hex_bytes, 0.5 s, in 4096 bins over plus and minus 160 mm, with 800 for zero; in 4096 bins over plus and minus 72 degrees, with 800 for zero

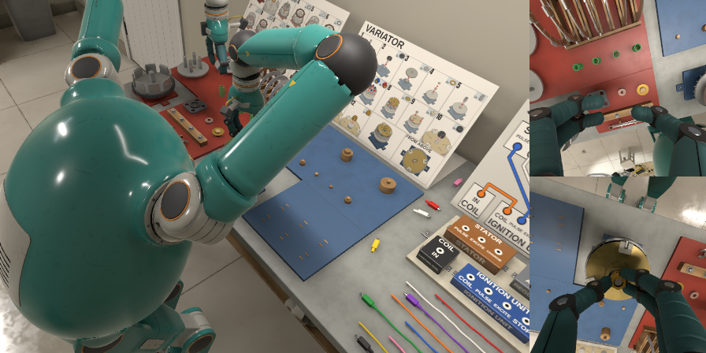R -21 656 786, 0 100 0, -84 0 54, 11, tips 0 -15 145, 12 11 145, -12 14 146. L -103 615 1032, 0 100 0, 32 0 -95, 32, tips 0 25 130, 12 -24 131, -12 -24 131. Base. Camera 1644, 3 71 70, 100 -4 0

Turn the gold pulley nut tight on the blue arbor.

8087FE7FD7FA7FC644D8D80075B829800881818800875810800800800800800800BF6800800800800800800800800800800800800
